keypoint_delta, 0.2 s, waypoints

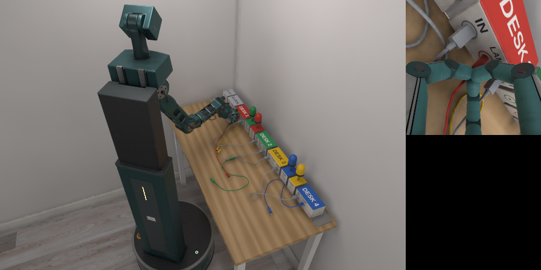R 157 1248 1547, 66 72 23, 63 -35 -70, 0, tips 0 -10 138, 5 3 136, -9 5 138. Base. Camera 1287, -3 67 74, 100 4 0

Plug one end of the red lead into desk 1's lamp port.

R500502501487506515514490485t500524478i475486471m528484467 B500500499
